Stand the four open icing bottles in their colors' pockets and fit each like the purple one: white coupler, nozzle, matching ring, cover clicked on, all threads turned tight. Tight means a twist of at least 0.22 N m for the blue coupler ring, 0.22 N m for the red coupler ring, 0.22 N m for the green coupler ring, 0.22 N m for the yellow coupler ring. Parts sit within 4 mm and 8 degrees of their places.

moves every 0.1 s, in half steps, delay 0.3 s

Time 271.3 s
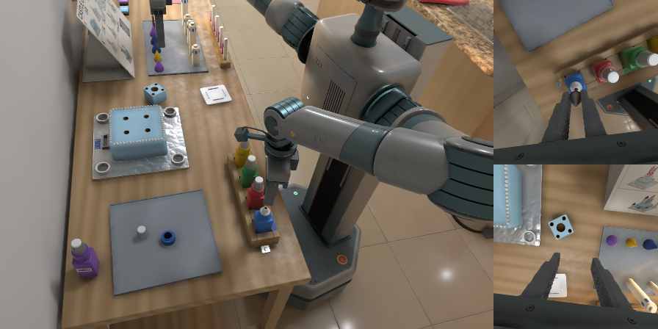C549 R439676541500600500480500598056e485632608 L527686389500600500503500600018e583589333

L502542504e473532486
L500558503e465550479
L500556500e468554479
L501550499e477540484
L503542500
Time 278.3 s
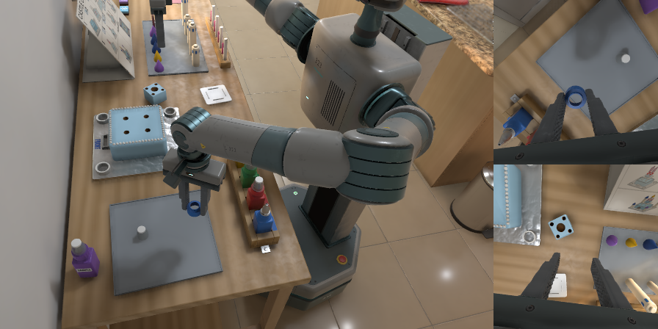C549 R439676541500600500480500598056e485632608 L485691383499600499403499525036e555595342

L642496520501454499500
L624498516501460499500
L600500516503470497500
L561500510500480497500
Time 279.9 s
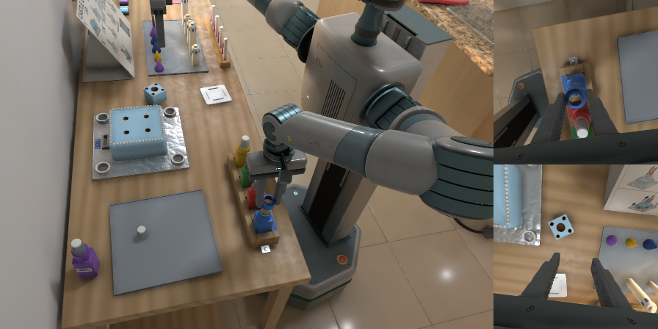C549 R439676541500600500480500598056e485632608 L527694390501600499403501477036e578591333

L503512500500586500500e493552475
L503504500500618500500
L503504500500632500500
L503504500500636500500
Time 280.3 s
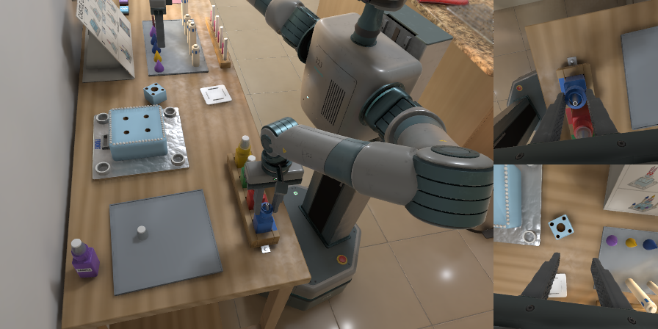C549 R439676541500600500480500598056e485632608 L527700390500600500401500484036e576594332

L503504500500636500500e498530485
L503504500500636500500
L501504501501638499500e498524487
L501504501501638499500
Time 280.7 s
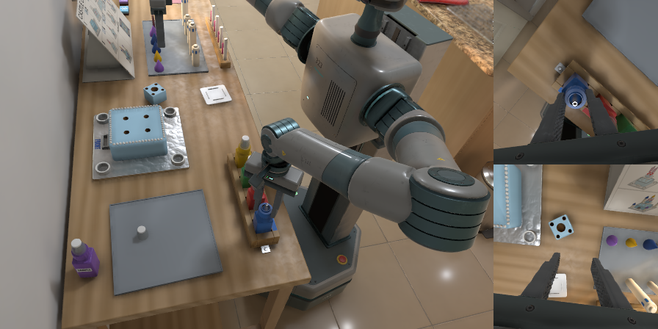C549 R439676541500600500480500598056e485632608 L527700390500600499415500552036e576602328

L501504501503638500500e500524492
L501504501503636500500
L501504501503636500500
L500504503503636500500e498524490
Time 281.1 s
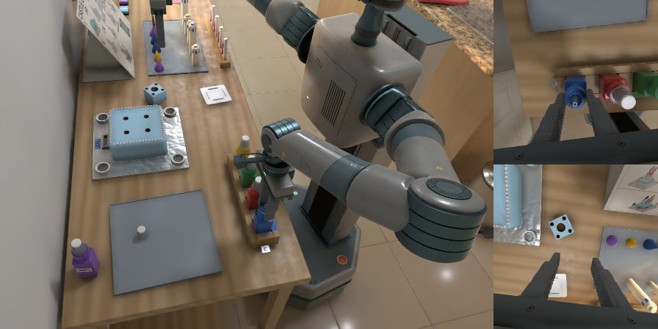C549 R439676541500600500480500598056e485632608 L527700390500600499488501599036e576606326

L502504504503638500500
L502504504503638500500
L503504503501638501500e500520494
L503504503501636501500
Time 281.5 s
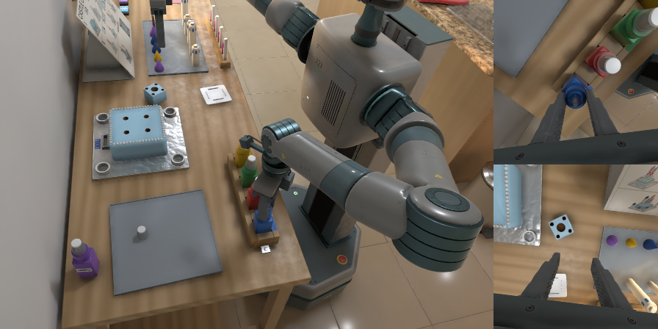C549 R439676541500600500480500598056e485632608 L527700389500600499554501584036e576609325

L501504501500636500500
L503504503500636500500
L503504503501638499500e497522492
L504504501503638500500
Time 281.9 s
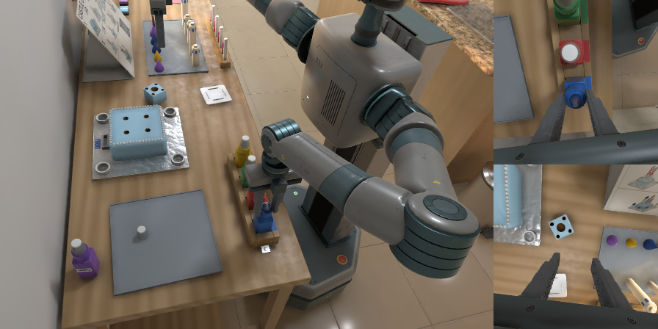C549 R439676541500600500480500598056e485632608 L527700390500600500598500520036e576612324

L504504501503638500500e501520493
L504504501503636500500
L504504501501636501500
L504504501501638501500e498520496
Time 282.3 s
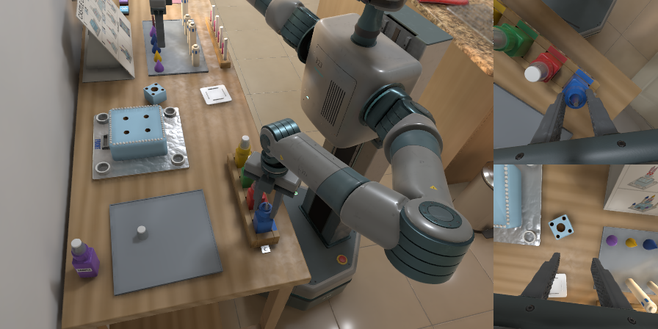C549 R439676541500600500480500598056e485632608 L527701390501600499583499444036e575615323

L504504501503638500500
L504504501501638499500
L504504501501630499500e497516497
L504504501501592499500
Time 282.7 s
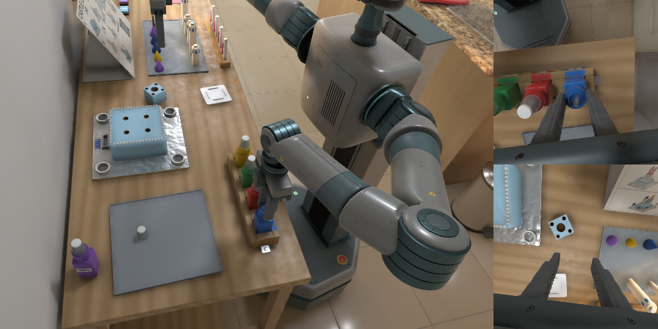C549 R439676541500600500480500598056e485632608 L527701390500600499518499402036e576618322

L503504500501550499500
hold
hold
hold
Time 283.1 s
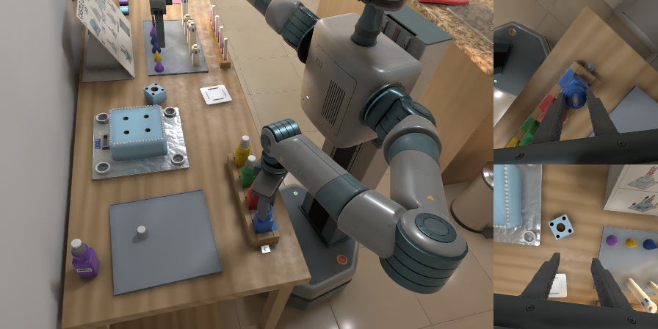C549 R439676541500600500480500598056e485632608 L527701390500600499448499415036e575620322

hold
L504502501501500501510
hold
hold
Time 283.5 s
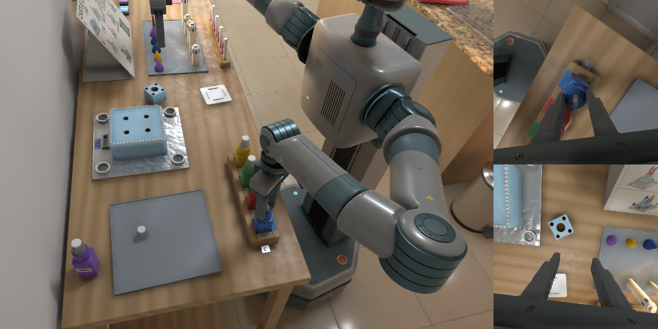C549 R439676541500600500480500598056e485632608 L527701390501600499441500419036e575620322

hold
L503498500500476500500
L503498500500434500500
L501500499500394500500e500488503
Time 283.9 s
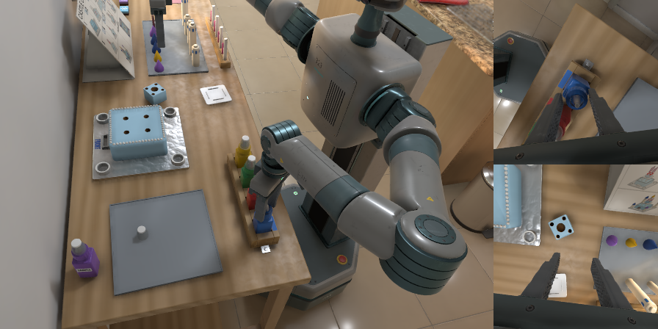C549 R439676541500600500480500598056e485632608 L527701390500600500441500419046e575620322

L501500499500372500500
L503498500500364500500
L503498500500362500500e500486503
L503498500500362500500
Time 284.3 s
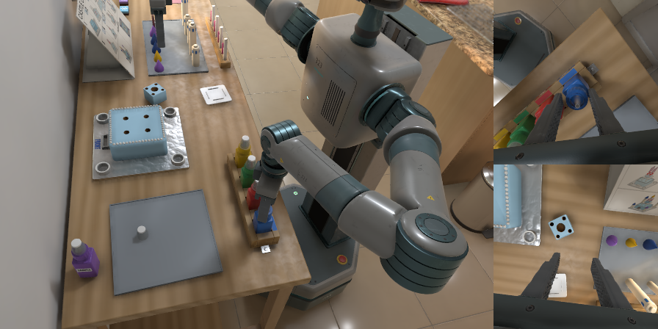C549 R439676541500600500480500598056e485632608 L527701390500600500477500403046e575620322

L503500500500364500500
L503500500500364500500e500484506
L503500500500364500500
L503498500500362500500
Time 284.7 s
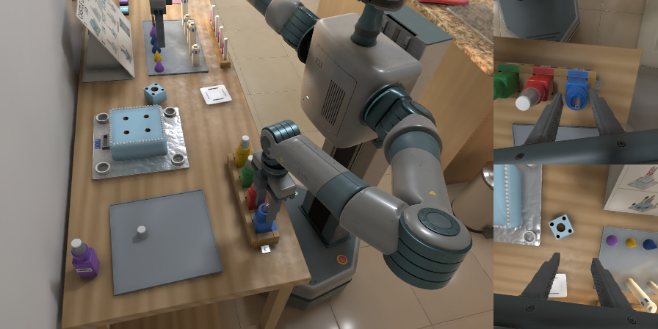C549 R439676541500600500480500598056e485632608 L527701390500600500554500416046e576617322

L503498500500362500500e499482507
L503498500500362500500
L501498499500362500500
L501498499500362500500e499480507
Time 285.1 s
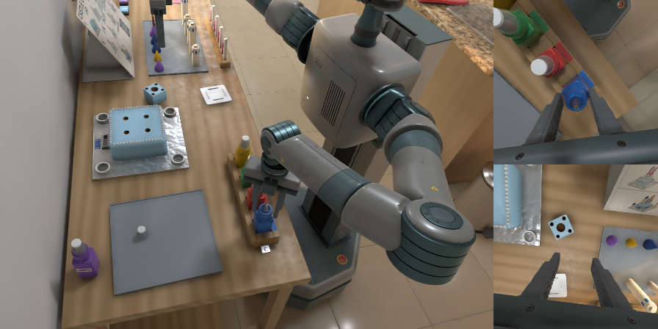C549 R439676541500600500480500598056e485632608 L527701390500600500598500481046e576615323

L503500500500362500500
L504500498500362500500
L504500498500362500500e498482509
L503498500500362500500
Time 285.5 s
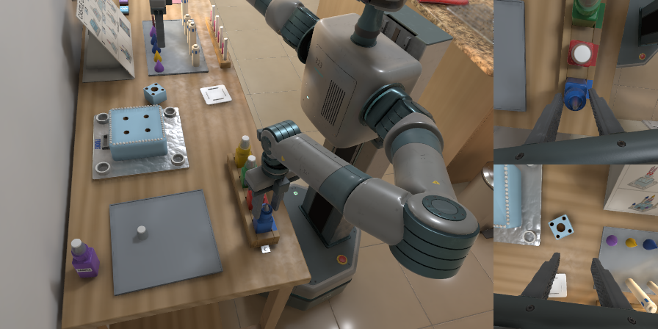C549 R439676541500600500480500598056e485632608 L527701390500600500582500558046e576612324

L503498500500364500500
L503498500500364500500e496482510
L503500500500362500500
L501498499500362500500e496480510
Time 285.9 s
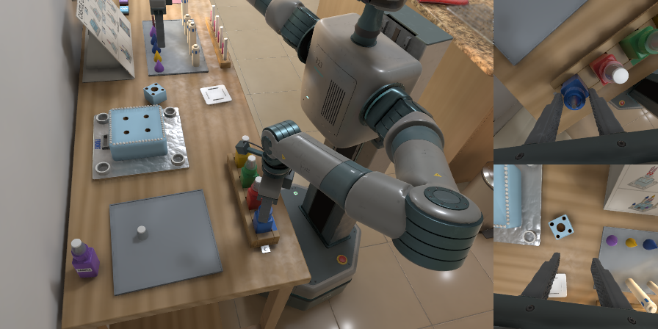C549 R439676541500600500480500598056e485632608 L527701390500600500515500599046e576608325

L501498499500362500500
L501498499500362500500e498480509
L503500500500362500500
L503498500501388501500e500480511
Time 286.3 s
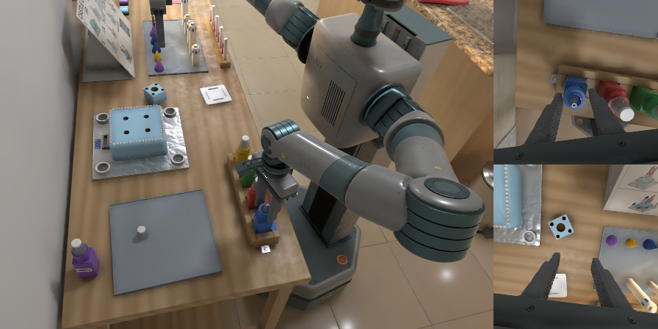C549 R439676541500600500480500598056e485632608 L527701390500600500439500579046e576605327

L504500498500430500500
L503498500
hold
L503500500500498500460
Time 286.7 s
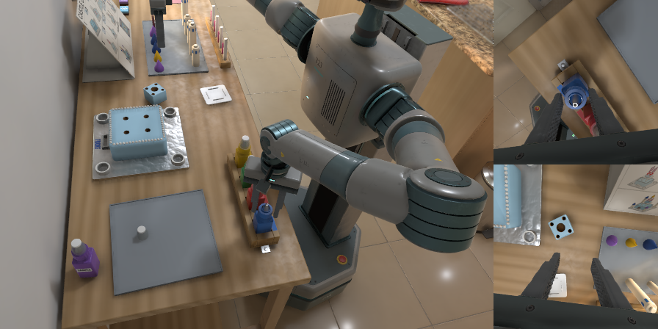C549 R439676541500600500480500598056e485632608 L527701390500600500401500514046e576601329

L503500500501500501460
L503500500501500501460
hold
hold
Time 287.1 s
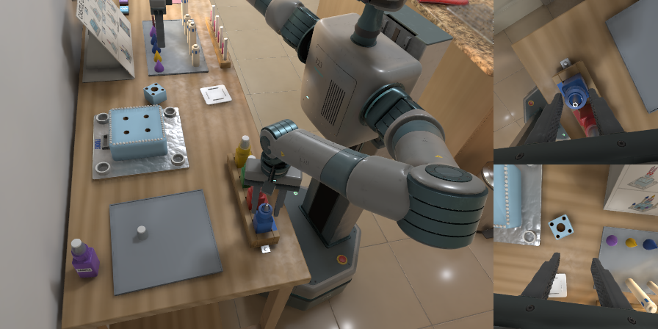C549 R439676541500600500480500598056e485632608 L527701390501600500401501510046e575600329

L504498498500500500490
L504498498500524500490
L503498500500564500490
L503500500500602500500
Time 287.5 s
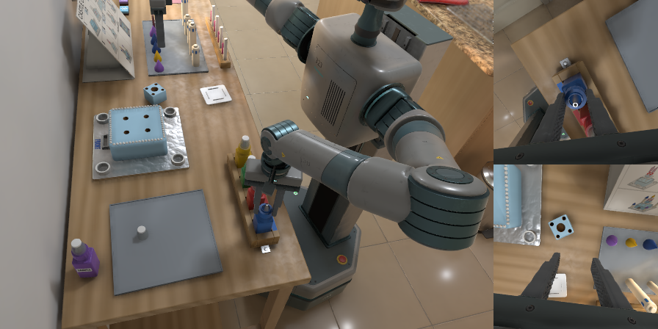C549 R439676541500600500480500598056e485632608 L527701390500600500401500510036e576600329

L503500500500622500500e497520492
L503500500500630500500
L501500501500632500500
L501500501501632501500e500520492
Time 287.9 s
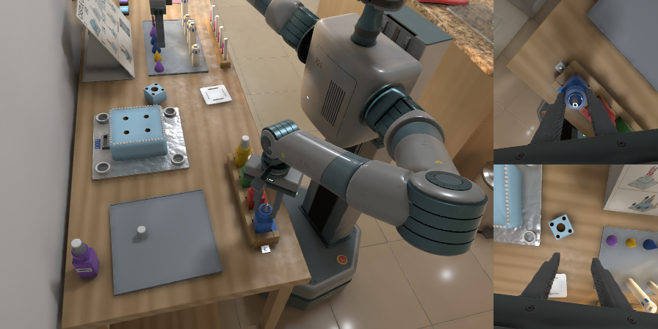C549 R439676541500600500480500598056e485632608 L527701390500600500416500555036e576603328

L501500501501632501500
L501500501501632501500
L500500503501632501500
L500500503503632500500e501524490
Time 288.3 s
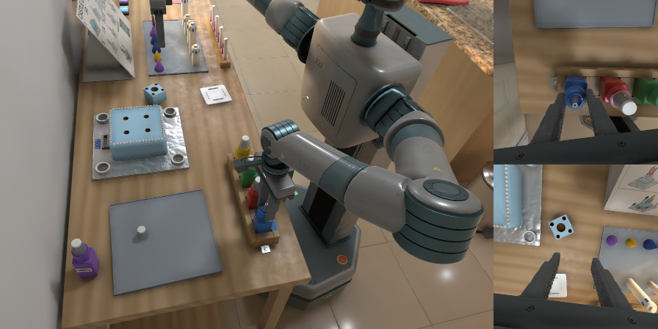C549 R439676541500600500480500598056e485632608 L527701390500600499469501595036e575605327

L500500503503632500500
L501500501503632500500e501520493
L501500501501632501500
L501500501501632501500e501514496
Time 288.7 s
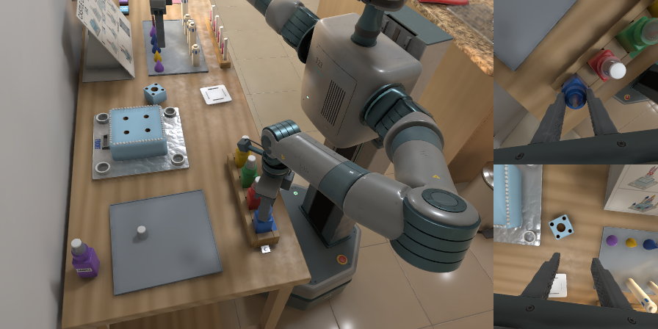C549 R439676541500600500480500598056e485632608 L527701390500600499544501590036e576609325

L501500501501632501500
L501500501500632500500
L501500501500632500500
L501500501500632500500e497518494
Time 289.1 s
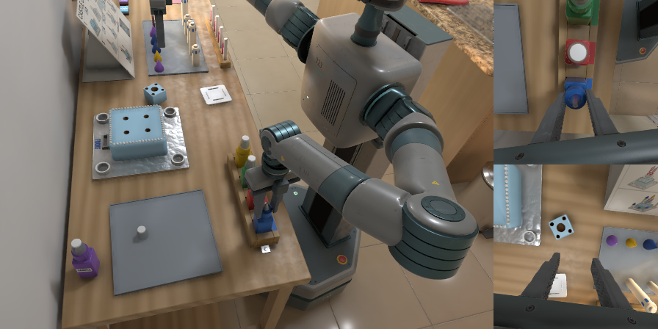C549 R439676541500600500480500598056e485632608 L527702390500600500594500534036e576612324

L503502500501632501500
L503502500503632500500e503514494
L503502500503632500500
L503502503501632501500
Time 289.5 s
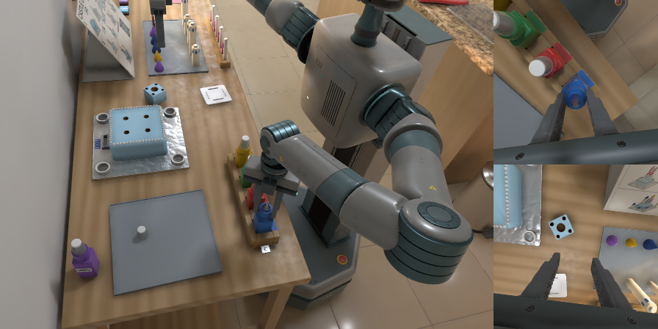C549 R439676541500600500480500598056e485632608 L527702390501600499591499459036e575615323

L503500503501632501500
L503500503501632501500e500518494
L503500503503632500500
L503500503503632500500e501514496
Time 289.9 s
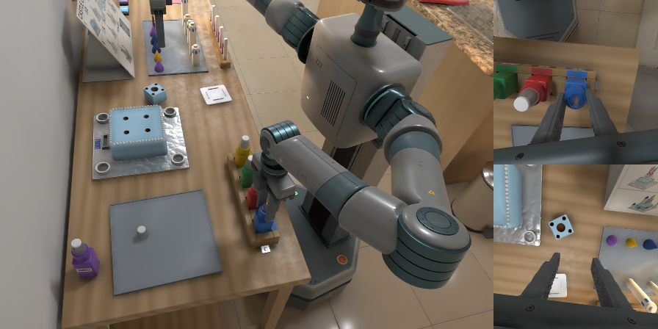C549 R439676541500600500480500598056e485632608 L527702390501600499536499407036e575617323

L503500503503632500500
L503500500501610499500
L503500500501568499500
hold
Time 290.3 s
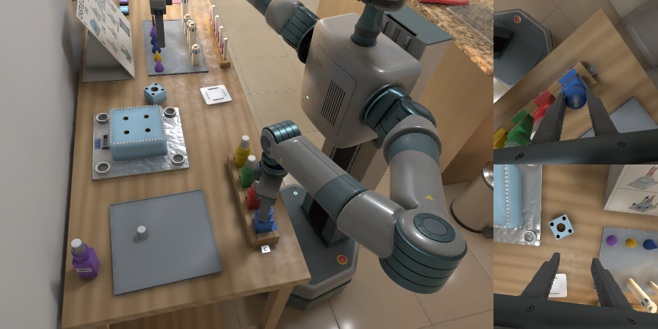C549 R439676541500600500480500598056e485632608 L527702390500600499461499408036e575620322

hold
hold
hold
L504500501501500501511
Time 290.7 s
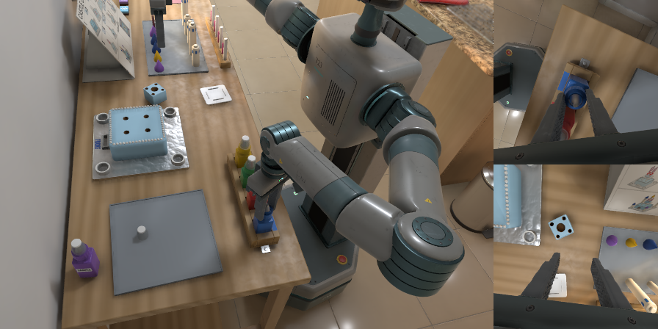C549 R439676541500600500480500598056e485632608 L527702390500600499429500430036e575621321

hold
hold
hold
L501498499500492500500
L501498499500454500500e499488504
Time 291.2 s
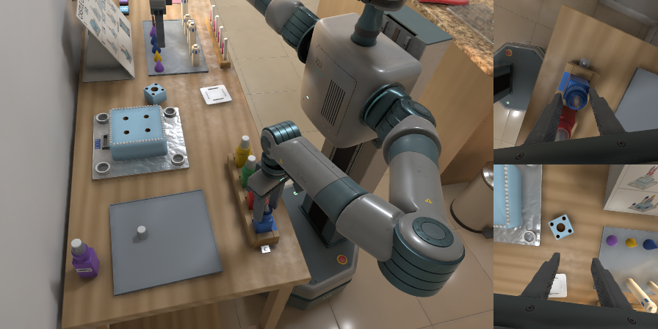C549 R439676541500600500480500598056e485632608 L527702390500600500429500430047e575622321

L501498499500412500500
L503498500500378500500
L503498500500364500500e499488504
L503498500500360500500
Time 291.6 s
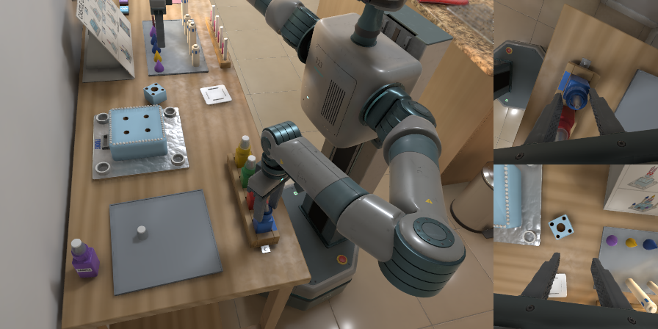C549 R439676541500600500480500598056e485632608 L527702390500600500434500425047e575621321

L503500500500360500500e499484504
L503500500500360500500
L503498500500360500500
L501498499500360500500e500484506
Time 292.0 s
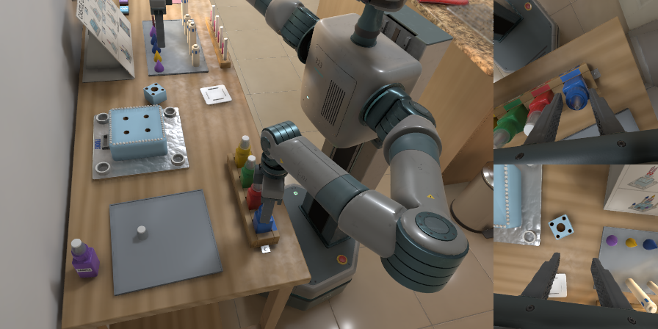C549 R439676541500600500480500598056e485632608 L527702390500600500502500400047e575619322

L501498499500360500500
L501500499500360500500
L503498500499360501500e499480507
L503498500499360501500
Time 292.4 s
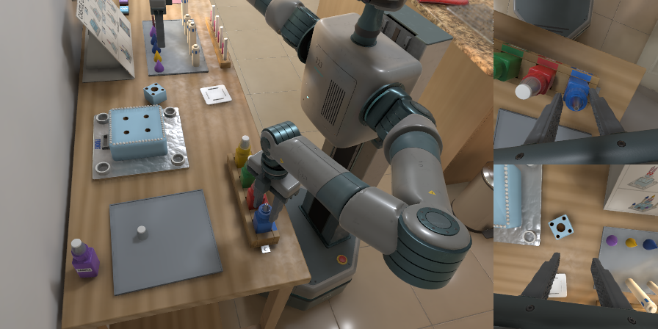C549 R439676541500600500480500598056e485632608 L527702390500600500574500433047e576617322

L503498500500360500500
L503498500500360500500e497484506
L503500500500358500500
L503500500500358500500e498478509
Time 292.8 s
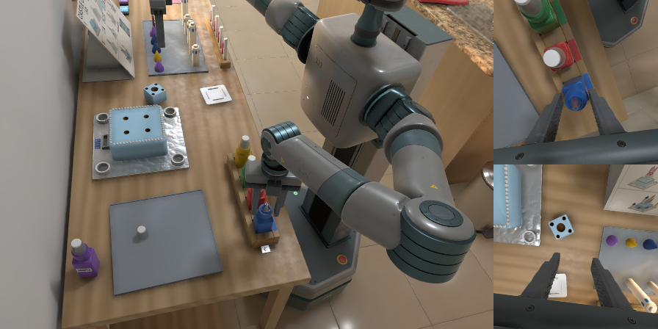C549 R439676541500600500480500598056e485632608 L527702390500600500598500519047e576613324

L503500500500360500500
L501498499500360500500
L503498500500360500500e499482507
L501498499500360500500
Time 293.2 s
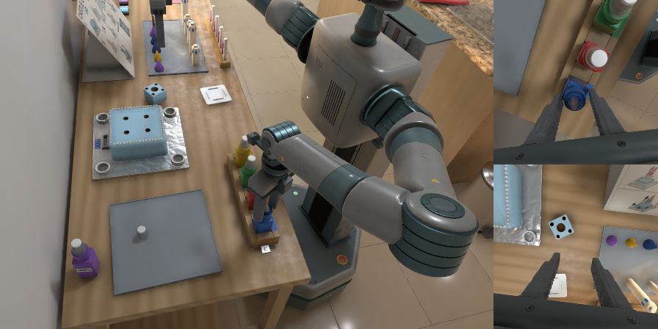C549 R439676541500600500480500598056e485632608 L527702390500600500561500579047e576610324

L503498500500360500500
L503498500500360500500e498480509
L503500500500360500500
L503498500500360500500
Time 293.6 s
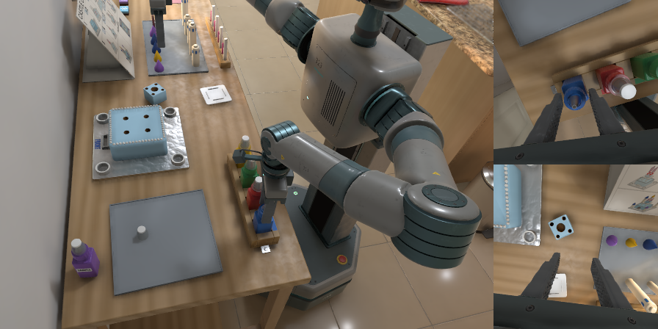C549 R439676541500600500480500598056e485632608 L527702390500600500484500599047e576607326

L503500500500358500500e498480509
L503498500500358503500
L503498497499366501500e500476511
L503500500500406500500
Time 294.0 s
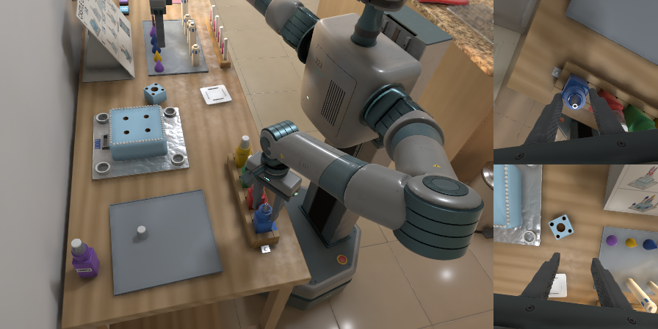C549 R439676541500600500480500598056e485632608 L527702390501600500417501555047e575604327

L503498500500450500500
hold
L503498500501496501460
L503500500500500500460
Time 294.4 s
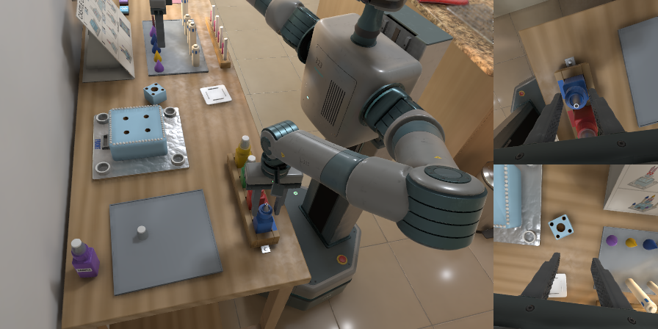C549 R439676541500600500480500598056e485632608 L527702390501600500402500479047e575600329

L504500498500500500463
hold
L501500499500508500500
L501500499500546500500
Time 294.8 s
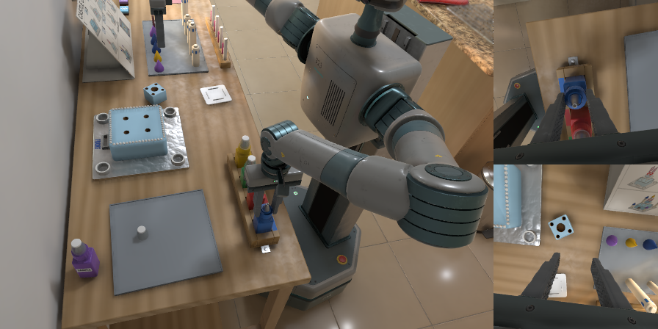C549 R439676541500600500480500598056e485632608 L527702390500600500403500475036e576600329

L501500499500590500500e497516492
L503500500501624501500
L503500500501636501500e501520490
L503500500501640501500
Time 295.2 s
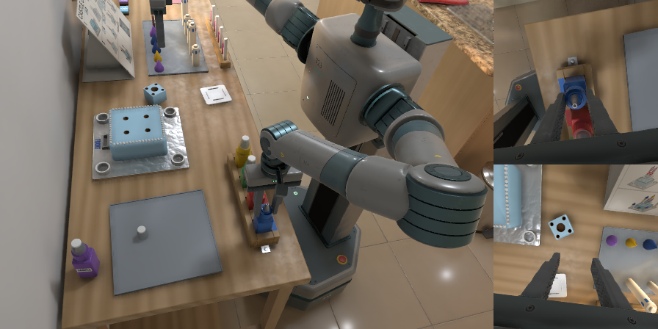C549 R439676541500600500480500598056e485632608 L527702390501600500402501482036e575600329

L503500500501640501500
L501500501501640501500e501524490
L501500501501640501500
L501500501501642501500
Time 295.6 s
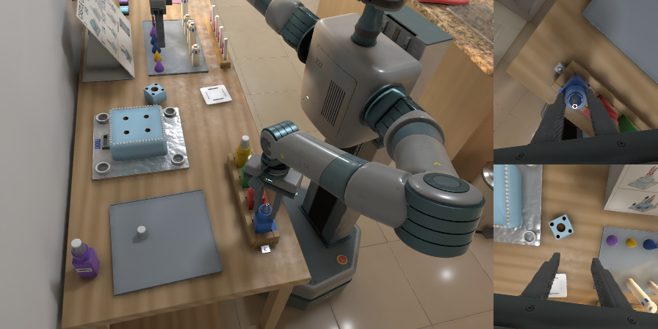C549 R439676541500600500480500598056e485632608 L527702390500600499416501553036e575603328

L500500503503642500500e500522492
L500500503503642500500
L500500503503640500500
L501500501501640501500e501520493
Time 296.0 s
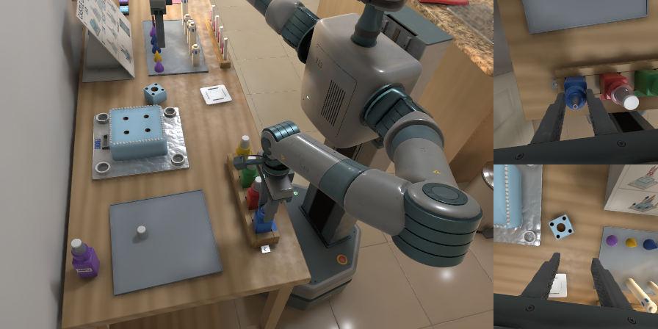C549 R439676541500600500480500598056e485632608 L527702389500600499482501598036e576607326

L503502503501640501500
L503502503501640501500
L503502503501642499500e498520493
L501502501501642499500
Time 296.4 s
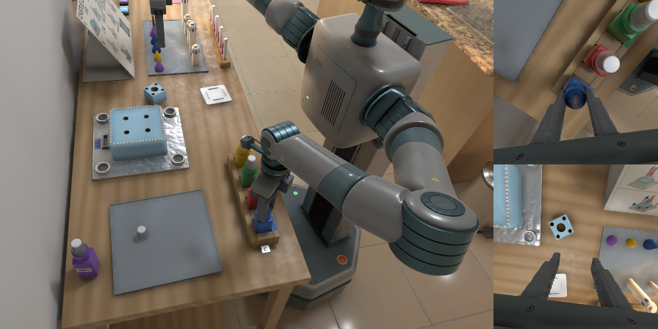C549 R439676541500600500480500598056e485632608 L527702389500600499560500580036e576611324

L501502501501642499500e497518494
L503502503501640501500
L504502501501640501500e500518494
L504502501501640501500
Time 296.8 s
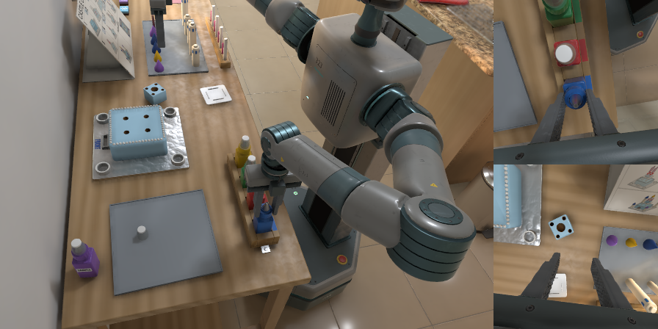C549 R439676541500600500480500598056e485632608 L527702390500600500599500510036e576613324

L504502501503640500500
L501502501501642499500e497520494
L501502501501642499500
L503502503500642500500e497510497
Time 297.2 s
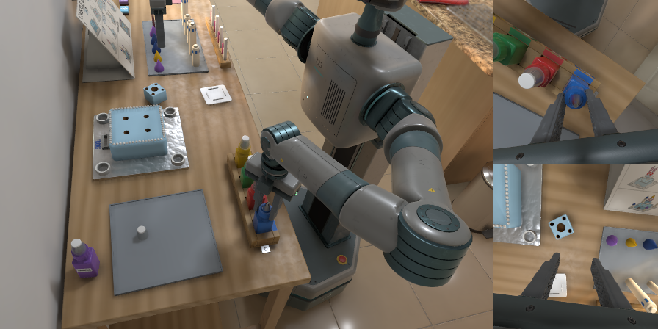C549 R439676541500600500480500598056e485632608 L527702390500600500575500434036e575616323

L504502501501640501500
L504502501503640500500
L504502501503634500500e501516496
L504500501501596499500
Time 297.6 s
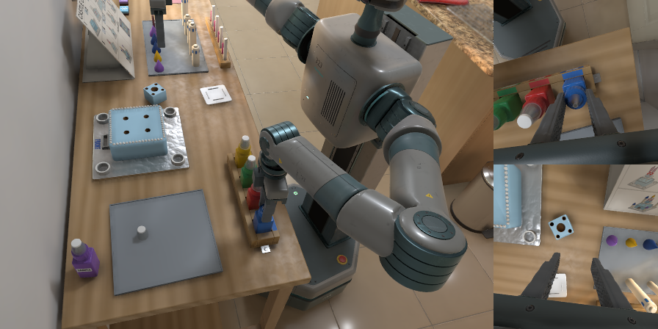C549 R439676541500600500480500598056e485632608 L527702390501600499503499400036e575619322

L504500501
L504500501501518499500
hold
hold
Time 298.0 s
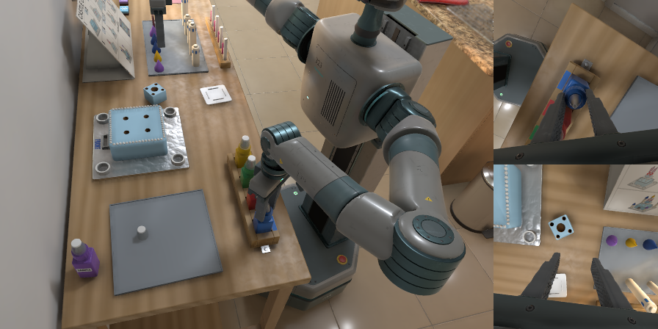C549 R439676541500600500480500598056e485632608 L527703390500600499433499425036e575621322

hold
L504500501503500500510
hold
L503500500
